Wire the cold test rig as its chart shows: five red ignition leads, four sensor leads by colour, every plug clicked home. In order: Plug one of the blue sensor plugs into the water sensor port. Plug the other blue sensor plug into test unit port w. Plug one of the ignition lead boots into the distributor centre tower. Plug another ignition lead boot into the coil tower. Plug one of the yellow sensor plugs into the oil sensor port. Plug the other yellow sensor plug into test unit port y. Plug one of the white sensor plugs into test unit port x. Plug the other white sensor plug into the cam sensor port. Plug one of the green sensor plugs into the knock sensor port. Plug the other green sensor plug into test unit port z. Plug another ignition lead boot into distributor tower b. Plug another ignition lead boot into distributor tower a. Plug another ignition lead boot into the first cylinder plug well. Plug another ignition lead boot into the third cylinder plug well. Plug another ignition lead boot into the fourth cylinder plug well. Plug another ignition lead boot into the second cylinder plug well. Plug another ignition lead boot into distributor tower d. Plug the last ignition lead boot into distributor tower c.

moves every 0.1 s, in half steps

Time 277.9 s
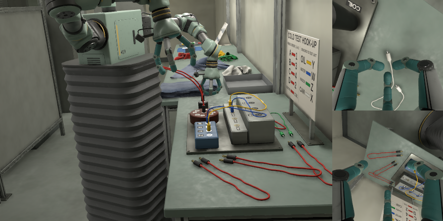C517 R503547526521597484515513598100t500442647i550529647m450529646e426490508 L550619697489599492418496557018t500519631i514492630m486492630e527528757

L510460516494436529500i504498503
L509472518495434530500
L511478518498434530500
L510488519500436531500
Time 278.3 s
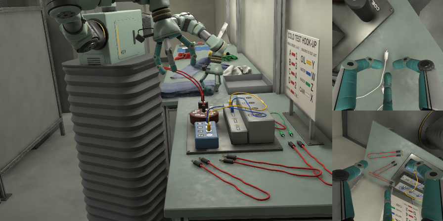C517 R503547526521597484515513598100t500442647i550529647m450529646e426490508 L551614700477596483405482524025t500521632i518490632m482490632e525526759

L510496519503438534500
L510506519504438535500
L510512519506438536500
L510522516507440538500
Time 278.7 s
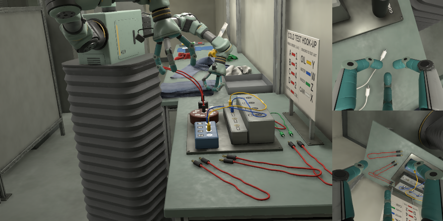C517 R503547526521597484515513598100t500442647i550529647m450529646e426490508 L553615702467591476406465494026t500521632i518490633m482490632e526527758

L509530518509442539500
L508544515510444540500
L507554514512446539500
L505560510511458530500e532542462
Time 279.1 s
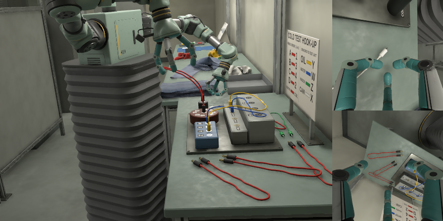C517 R503547526521597484515513598100t500442647i550529647m450529646e426490508 L554622705455583468426445461026t500521632i518490633m482490632e531530754

L500556506509470521500e530538465
L499538502504484511500e517528477
hold
L497504500
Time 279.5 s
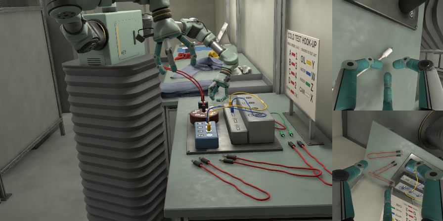C517 R503547526520597484515513598100t500442647i550529647m450529646e426491508 L554629706452581465435441453026t500521632i518490633m482490632e534535750

hold
hold
hold
L490506484
L482516469500498500500
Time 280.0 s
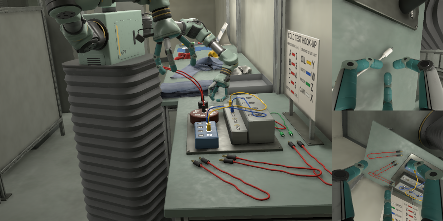C517 R503547526521597484515513598100t500442647i550529647m450529646e426490508 L554629705453581465435441453026t500521632i518490633m482490632e534535750

L474524457500496500500
L472528455
L477528465
L484526479
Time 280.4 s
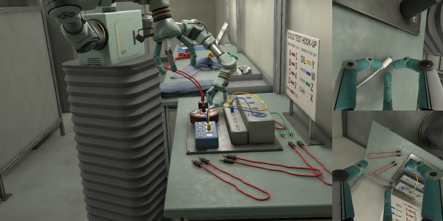C517 R503547526520597484515513598100t500442647i550529647m450529646e426490508 L550634699453581464436441451026t500521632i518490633m482490632e535537748

L491520492
L496514499t500495500i496502500m503502500
L497508500t500492500i493504500m507504500
L498506499t500497499i496502498m503501499
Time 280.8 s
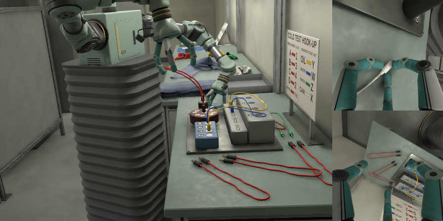C517 R503547526520597484515513598100t500442647i550529647m450529646e426490508 L550637698453581464436441451019t500517632i515492633m484492632e536539746

L497506500t500495497i492504495m508503496
L497506500t500494497i492504495m508503495
L497506500t500495498i494503497m507502497
L497508500i493503496m508502496
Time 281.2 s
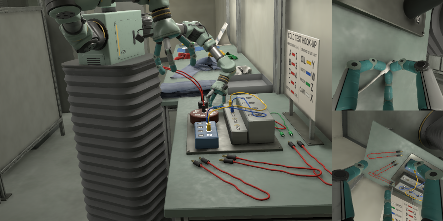C517 R503547526521597484515513598100t500442647i550529647m450529646e426490508 L550637697453581464435441451012t500513630i513494631m486494631e536539746

Li492503495m509502495
Lt500497500i491503494m510502495
L494498500
L494488500i490503493m511502494
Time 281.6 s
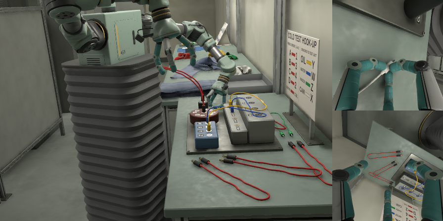C517 R503547526521597484515513598100t500442647i550529647m450529646e426491508 L550637697453581464435441451011t500512629i512495631m486495631e536539746

L494476500
L496464502t500497500i488504492m512503492
L497452500t500497499i488504491m513503491
L497450500i487503491
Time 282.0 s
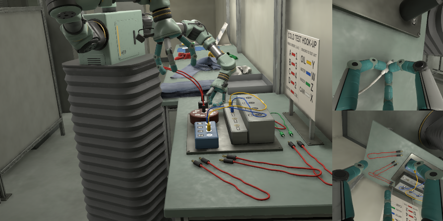C517 R504547526520597484515513598100t500442647i550529647m450529646e426490508 L550633698453581464436441451010t500510630i513495631m486495631e535537748

L497452500
L497460500t500499500
hold
Lm514503491
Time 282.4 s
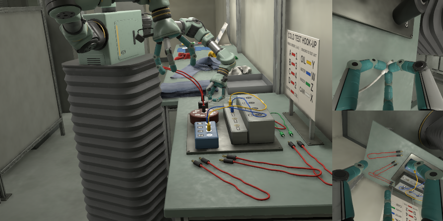C517 R503547526521597484515513598100t500442647i550529647m450529646e426490508 L550627698453581464435441451010t500510630i513495631m486495631e533534751

hold
Li486502490
hold
L497496500
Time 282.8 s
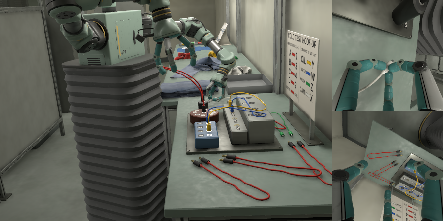C517 R503547526520597484515513598100t500442647i550529647m450529646e426490508 L550626698453581464436441451010t500510630i513495631m486495631e533534751

L498484499i485502490m514502490
L498462499t500500501
L498428493501500496500m515502490
L498390487501502490500
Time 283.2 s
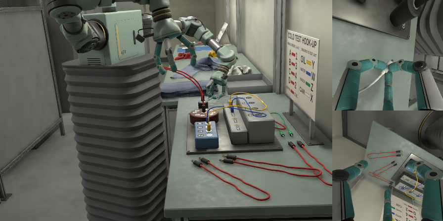C517 R503547526520597484515513598100t500442647i550529647m450529646e426490508 L550623697453581464435441451010t500510630i513495631m486494631e531532753

L498362475500504484500i485501490
L498350462501508480500
L500352448502508476500m514502490
L500358432502510473500t500501501
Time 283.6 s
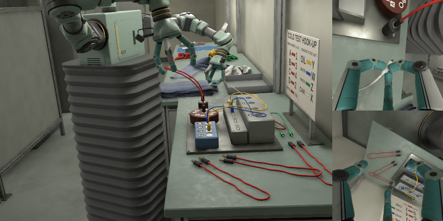C517 R503547526521597484515513598100t500442647i550529647m450529646e426490508 L550600692461586466428449453010t500510630i513495631m486494631e525526759

L503368419502512470500
L504378406502514467500i485501489m515502490
L504390393503514466500
L503402385504514464500e563448432
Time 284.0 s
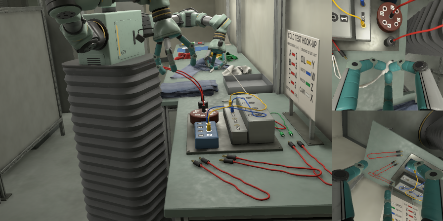C517 R503547526520597484515513598100t500442647i550529647m450529646e426490508 L552580678475592470417463458010t500511631i513495631m486494631e529521756

L503416376505514463500i485500490
L505428370505516463500
L504440365507516461500
L506452360507518461500
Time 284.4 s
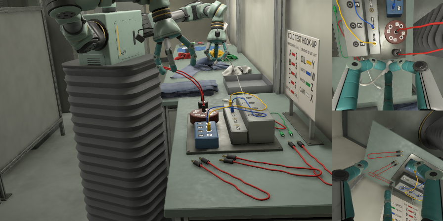C517 R503547526520597484515513598100t500442647i550529647m450529646e426491508 L554568658492596475408483464011t500511631i513495631m486494631e540511741

L505464358508516460500
L505476358508518460500t500501501
L507490356511518459500
L507502356511518459500m515501490
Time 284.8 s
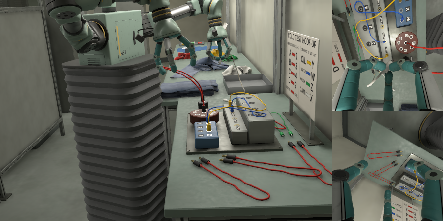C517 R503547526520597484515513598100t500442647i550529647m450529646e426491508 L556564635511597480404505473011t500512631i513494631m486494631e551502718

L507514356512516461500
L504526359512516461500t500495495i489506492m511504492
L506540363514516462500
L505554368514516462500m511503493
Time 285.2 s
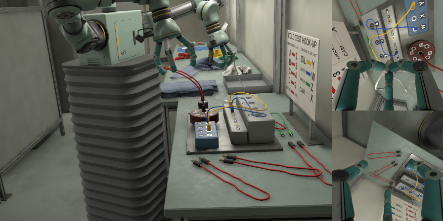C517 R503547525520597484515513598100t500442647i550529647m450529646e426490508 L558567612530594486405527483009t500510629i512493631m486497631e554498688

L505570376515516463500t500498499m512502493
L505584383515516463500t500499500i489506492m512501493
L504600396516514466500t500499501e475580350
L504614409516514466500
